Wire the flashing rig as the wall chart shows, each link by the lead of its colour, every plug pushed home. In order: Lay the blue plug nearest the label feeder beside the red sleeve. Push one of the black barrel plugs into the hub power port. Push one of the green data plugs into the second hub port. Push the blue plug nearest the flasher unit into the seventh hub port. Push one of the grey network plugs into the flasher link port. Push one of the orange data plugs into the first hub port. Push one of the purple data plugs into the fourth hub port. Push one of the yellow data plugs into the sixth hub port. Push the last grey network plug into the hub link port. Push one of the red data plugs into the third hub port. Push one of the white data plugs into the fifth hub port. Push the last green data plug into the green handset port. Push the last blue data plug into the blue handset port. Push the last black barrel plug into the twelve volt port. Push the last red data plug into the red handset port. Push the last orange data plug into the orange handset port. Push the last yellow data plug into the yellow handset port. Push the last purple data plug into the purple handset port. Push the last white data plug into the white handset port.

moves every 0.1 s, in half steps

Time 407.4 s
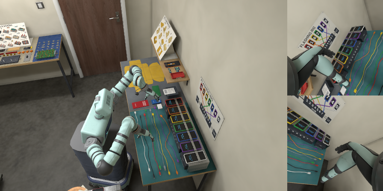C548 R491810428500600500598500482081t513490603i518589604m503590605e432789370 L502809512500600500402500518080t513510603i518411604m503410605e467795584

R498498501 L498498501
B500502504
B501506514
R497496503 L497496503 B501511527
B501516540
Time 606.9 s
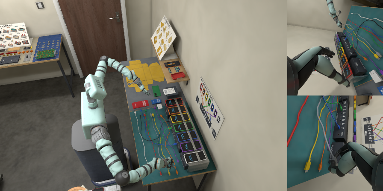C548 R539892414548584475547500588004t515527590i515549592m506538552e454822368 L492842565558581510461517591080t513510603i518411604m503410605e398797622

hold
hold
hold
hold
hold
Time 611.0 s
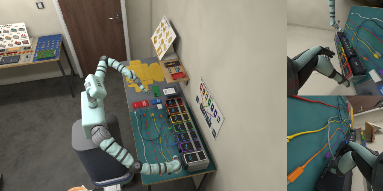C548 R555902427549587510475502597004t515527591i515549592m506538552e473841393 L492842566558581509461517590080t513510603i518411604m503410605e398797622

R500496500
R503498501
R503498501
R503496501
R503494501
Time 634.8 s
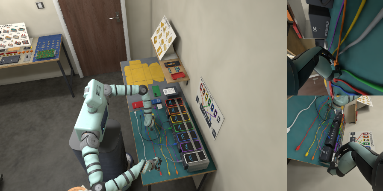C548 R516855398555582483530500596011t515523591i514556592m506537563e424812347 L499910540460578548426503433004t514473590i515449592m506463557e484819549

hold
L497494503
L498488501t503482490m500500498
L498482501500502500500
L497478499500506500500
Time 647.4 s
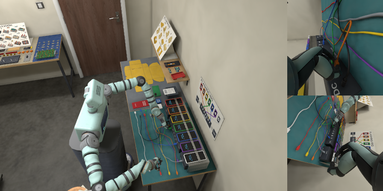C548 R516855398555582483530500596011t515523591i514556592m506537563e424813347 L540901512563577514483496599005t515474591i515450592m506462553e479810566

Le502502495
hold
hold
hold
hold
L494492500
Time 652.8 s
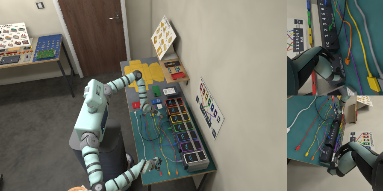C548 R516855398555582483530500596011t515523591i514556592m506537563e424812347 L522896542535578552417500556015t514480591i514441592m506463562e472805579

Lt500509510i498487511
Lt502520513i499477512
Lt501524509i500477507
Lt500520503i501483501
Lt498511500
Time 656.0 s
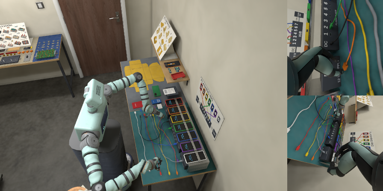C548 R516854398555582483530500596011t515523591i514556592m506537563e424812347 L527902541531584545413506549014t513480605i513442605m506463562e473810578

Lt500497499i500502499m499500500
Lt499504501i499495501
L498498501
L499506503m500500501
L499514503
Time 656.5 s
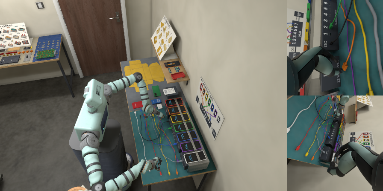C548 R516854398555582483530500596011t515523591i514556592m506537563e424812347 L527902541531584544413506549013t512479605i513443605m505463562e473810578

L499520504
L499524504e507518489
L499518503
L498508501499500498500t501495500i500502500
L496502501498500494500t501493500i500504500
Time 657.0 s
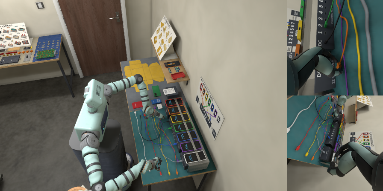C548 R516854398555582483530500596011t515523591i514556592m506537563e424812347 L527907541532584544413507549014t511480605i513443605m505463563e473814577

L497502503495500491500i500504500
L499500504495500493500t502492499i500504500
Lt502492499i500504500
Lt502493499i500504500
L500498500t502498500i500502500
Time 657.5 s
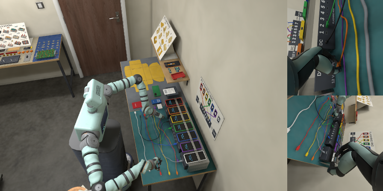C548 R516855398555582483530500596011t515523591i514556592m506537563e424813347 L527908542535583543414511549005t510473605i513447606m505463563e472815578

Lt503493498i501506498m500500499
Lt504488496i502511496m500500497
Lt504483494i503514494
Lt503486495i502512496m500500497
Lt502492498i500506498m500500497
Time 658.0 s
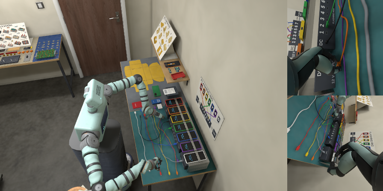C548 R516854398555582483530500596011t515523591i514556592m506537563e424812347 L527908542535583542414511549003t511472604i514449605m505463560e472815578

L498494501t503491498i500507498
L498490501m500500497
L497484499t502491497
L495478498500502500500t501491497m500500498
L489470493503508503500m500500498
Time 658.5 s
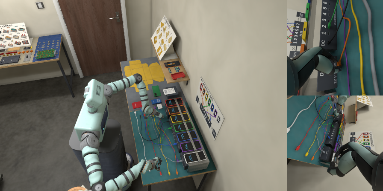C548 R516854398555582483530500596011t515523591i514556592m506537563e424812347 L527905541536583542414511550004t512472604i513448605m505463556e472813579

L484462485504514505500e502464499
L477460476504522505500m500500498
L472458470506528506500t500490497i501510497
L475460464507530508500t501488496i502512496m500499498
L480466461505532509500t501486495i502514495
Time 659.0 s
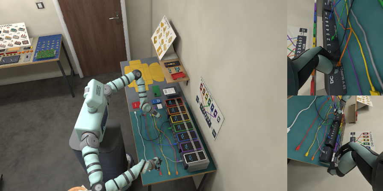C548 R516854398555582483530500596011t515523591i514556592m506537563e424812347 L521894534540583538427504568004t511472604i513448605m505462553e471803580

L489474457504536505500t502484494i503515494
L498480454503536503500t502483494i503517493e510476481
L508486450501536502500t502485495i502515494e515482476
L514492450500536500500t502491497i501509497
L518494455500534500500i501509497
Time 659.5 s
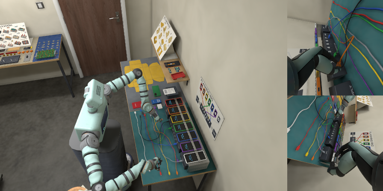C548 R516854398555582483530500596011t515523591i514556592m506537563e424812347 L522890520549584525454500589004t511472604i513449605m505462552e473797576

L522498460499532498500
L531506468499528496500t502488496i502511496
L537514478501524496500t502486496i502513496
L538520487501518496500t502484495i502515495
L537524495501512496500t502482494i502517494
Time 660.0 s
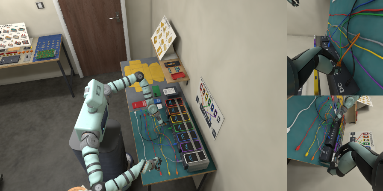C548 R516854398555582483530500596011t515523591i514556592m506537563e424812347 L531894511556582513477500597004t511472604i514449605m505462552e477803571

L528520501501508496500t503481493i503519492
L518514502
L507510502t504484494i502516493
L501506502t504490497i498509496
L501500502t505492498i497507498
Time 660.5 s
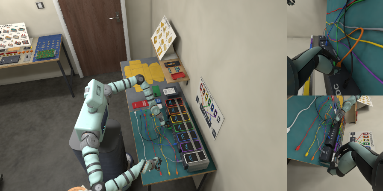C548 R516854398555582483530500596011t515523591i514556592m506537563e424812347 L536898511557581511481500598003t509472604i515449605m505462552e477809571

hold
hold
hold
L501498504492500501500
L505498507485502501500
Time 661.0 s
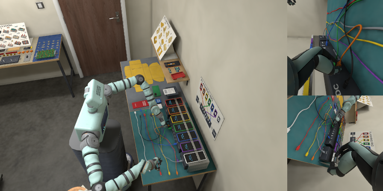C548 R516855398555582483530500596011t515523591i514556592m506537563e424812347 L537899512557581509481502598004t512472604i513448605m505462552e476811572

L505498507489502500500t501490497i502510496
L504498505t501491498i502509497
L503498501503502501500
L503496501507506502500
L504496501511508500500t501491497
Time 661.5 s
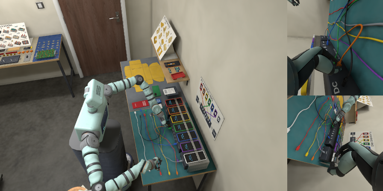C548 R516854398555582483530500596011t515523591i514556592m506537563e424812347 L538899513557582506484504599005t512473605i514449605m505462552e475813574

L505498502511506500500t501489496i501510496
L503498503507502502500t500487496i501512496
Lt500485495i501514495
Lt500483494i502516494
Lt501481493i503518493
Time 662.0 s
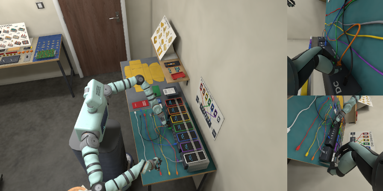C548 R515854398555582483530500596011t515523591i514556592m506537563e424813347 L539899513556582509486499599004t512472604i513449605m505462552e477810571

Lt502477490i504522490
L503498501504502501500t503472487i505526487
L505498502506504500500t503472486i505527486
L505498502506504500500
L505496502i505528485
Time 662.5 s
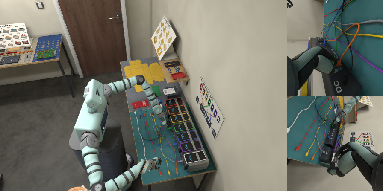C548 R515854398555582483530500596011t515523591i514556592m506537563e424813347 L539899513556582510489495599003t512471604i514449605m505462552e478809569

L507496502502502499500
L508498504
L508498506
hold
L511498507
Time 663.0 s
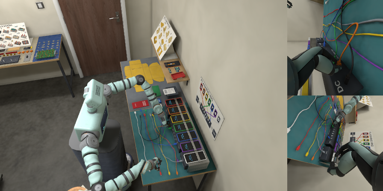C548 R515854398555582483530500596011t515523591i514556592m506537563e424813347 L539899513556582510490495599003t514471604i513449605m505462552e478808568

Lt500473487
L511500507
L513500508
L513500508
L513502508
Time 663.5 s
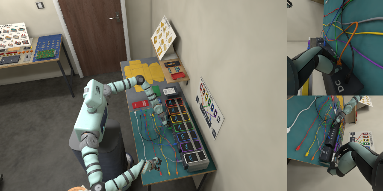C548 R515854398555582483530500596011t515523591i514556592m506537563e424813347 L540898513556582510490495599003t514471604i513449605m505462552e478809568

L513500508
L513498508
L513500508t498473487
hold
hold
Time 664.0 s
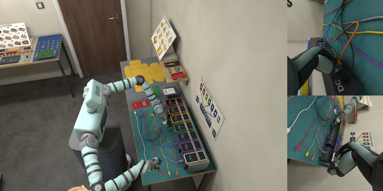C548 R515854398555582483530500596011t515523591i514556592m506537563e424813347 L540899513556582510490495599003t515471604i513449605m505462552e478809568

L513500508
L516500509
L513502508t502472486i505527486
L511500507
hold
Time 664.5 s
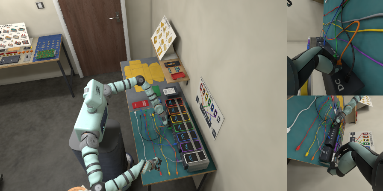C548 R515854398555582483530500596011t515523591i514556592m506537563e424813347 L541899513556582510490495599002t516470604i514449605m505462552e478809568

L511500507
hold
hold
L505500507
L500502506t500479491i503522490
L499502504500498500500t500493498i501508498
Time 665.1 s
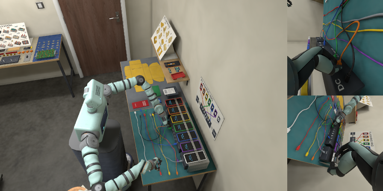C548 R515855398555582483530500596011t515523591i514556592m506537563e424813347 L541899513556582510490495599002t516470604i514448605m505462552e478809568

Lt500501500i500499500
Li500499500
Lt500502500i500499500
Lt500502500i500499500
Lt500503500i500498500
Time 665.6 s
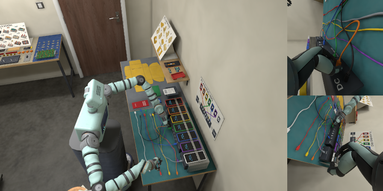C548 R516855398555582483530500596011t515523591i514556592m506537563e424813347 L542899513556582511489495599006t516473604i514445606m505462552e478809568

hold
Li500499499
hold
hold
hold
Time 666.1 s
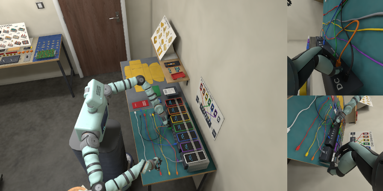C548 R516854398555582483530500596011t515523591i514556592m506537563e424812347 L541899514556582511489495599009t516475604i514444605m505462552e478809568

L498496501
hold
Li501499501
L496494501
L494488500
L489476498i500501500
L480460497t500502500i499501500m500501502
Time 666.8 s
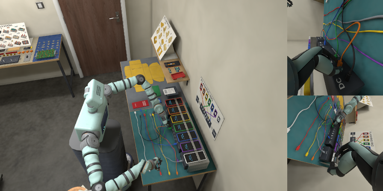C548 R516855398555582483530500596011t515523591i514556592m506537563e424812347 L540897513556582511489495599010t516475604i515443605m505462552e478806568

L464444494t499502501i499501500m500501504
L450430490t498502501i499501500m500500505
L438428488i499500500m500500505
L430434489t498501500e483422493
L437448489e485438493
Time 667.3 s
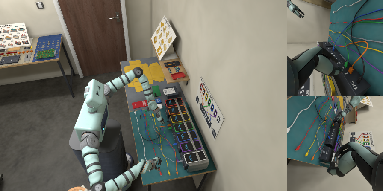C548 R516854398555582483530500596011t515523591i514556592m506537563e424812347 L526880511556582511489495599011t514477605i513444605m505463558e474786570

L452468492m500500502e489458493
L471484496e494478496
L489492498m500500502e499492496
Le501500497
Lm500500502
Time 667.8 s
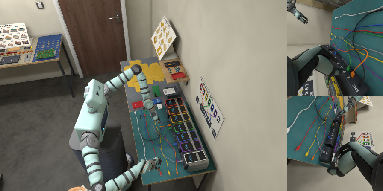C548 R516855398555582483530500596011t515523591i514556592m506537563e424813347 L520875509556582511489495599012t513478604i513444605m505463561e472780569

hold
hold
L497500492497500499500
L496502478495500498500
L497504463492498494500e512538504
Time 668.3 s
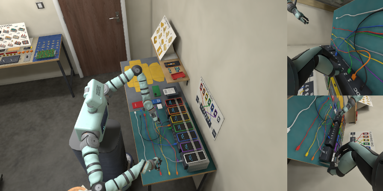C548 R516854398555582483530500596011t515523591i514556592m506537563e424812347 L519876506557582509489497599012t513478604i513444605m505463562e473782569

L495504451487496492500
L494504443481494490500e515566505
L495500438477490489500e513582508
L499494443474484488500e507594514
L503490454475476490500e499606520
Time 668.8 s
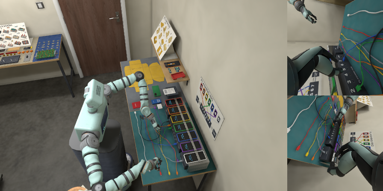C548 R516855398555582483530500596011t515523591i514556592m506537563e424813347 L519877490563577501478517596012t513478604i513444605m505463562e477800571

L507484472475468490500e488610521
L511482496476460492500e478614523
L518484526481452494500e463620528
L521490560487446498500e449620529
L520498593491442503500e437610531
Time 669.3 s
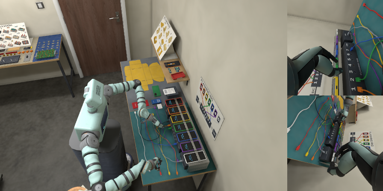C548 R516854398555582483530500596011t515523591i514556592m506537563e424812347 L524873496562577516441532574012t513478604i513444605m505463562e469830577

L513508621496440508500e428602530
L502516642504438511500e418594527
L488524657509438514500e413582525
L471528663512442517500e413568523
L457528660514446521500e416556519
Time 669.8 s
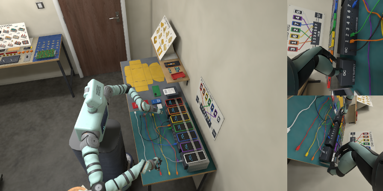C548 R516855398555582483530500596011t515523591i514556592m506537563e424812347 L521880538532582547407518532012t513478604i513444605m505463562e447853586

L451526647514452521500e422544513
L446520630515460518500e431532510
L447514608514468516500e443524508
L456510579511476513500e458516502
L469504551508484510500e476510498
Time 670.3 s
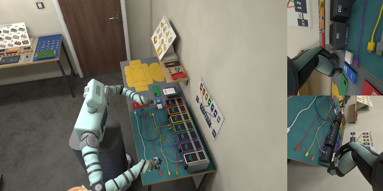C548 R516854398555582483530500596011t515523591i514556592m506537563e424813347 L507885567504580560400501504012t513478604i513444605m505463562e428860590

L485500524506490504500
hold
L498498501
hold
hold
L501506502t500499500i500501500
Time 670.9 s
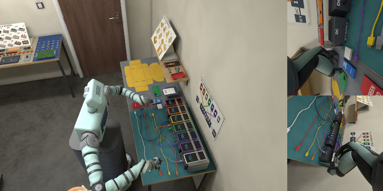C548 R516854398555582483530500596011t515523591i514556592m506537563e424812347 L506885569501579562400500501012t513478604i513444605m505463562e427861590

L505520502t500497500i500503500
L511534502t500496499i500505499
L514546504t501488497i502512497m500500498
L512550504t500499500i500501500m500501500
L510544503t501493498i501507498m500501499
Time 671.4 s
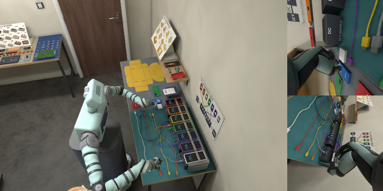C548 R516855398555582483530500596011t515523591i514556592m506537563e424812347 L510896570501578562400500501000t513470603i514452604m505463561e427862589

L504530501t499504501i498496501m500500501
L500516500t500497499i500503499
Lt500491497i501509497m500500498
Lt500501500i500499500m500500501
Lt499505502i499493502m500500501
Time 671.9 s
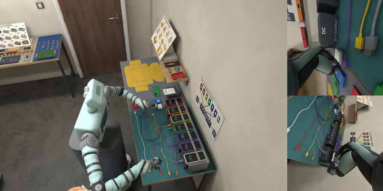C548 R516854398555582483530500596011t515523591i514556592m506537563e424812347 L510901570501579562400500501000t513467602i514456603m505464561e427863588

L498498501
L499498498500502500500
L504500486500506500500
L510504473502510499500
L511516477502508499500
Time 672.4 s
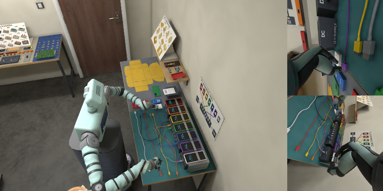C548 R516854398555582483530500596011t515523591i514556592m506537563e424812347 L512902567504578562400500505004t512473604i513448605m505463563e429863587

L510528486e516502492
L506524494500502500500e513500493
L501516497500500500500
L496508499498494501500
L492502501497486499500
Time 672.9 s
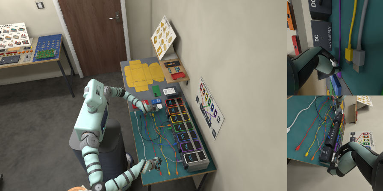C548 R516854398555582483530500596011t515523591i514556592m506537563e424812347 L513908565503578562400500505005t512473604i513448605m505463563e431865585

L489498500497480499500
L489498498496474499500i500501500
L489498498496472499500
L487498498496474499500i500502500
L487498500496474501500
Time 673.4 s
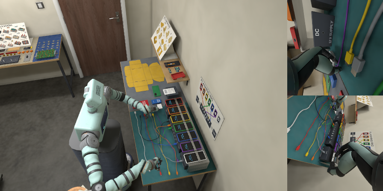C548 R516855398555582483530500596011t515523591i514556592m506537563e424812347 L510908564490581558402501482005t512473604i513447606m505463563e430872576

L487500500498474501500t500501500i500501499
L487500500497482499500
L488500502497492499500t500503500i500501499
L491498505497504497500t500504500i500499500e494492519
L494498508499516496500t501505500i500498500
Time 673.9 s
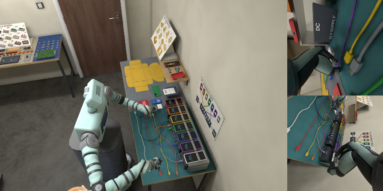C548 R516855398555582483530500596011t515523591i514556592m506537563e424812347 L508908564484582554404501470007t512475604i513446605m505463563e429874573

L495500510499522496500t501507500i500496500
L495500510499522496500
L495500515499524496500t501505500
L494500519498524494500t501505501
L494502519499522496500
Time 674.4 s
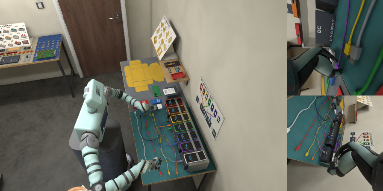C548 R516855398555582483530500596011t515523591i514556592m506537563e424813347 L507907567499583555400505491014t512480604i513443605m505463563e424867585

L495502517499518496500
L496502512497510499500
Lt502502501
Lt501501501
hold
hold
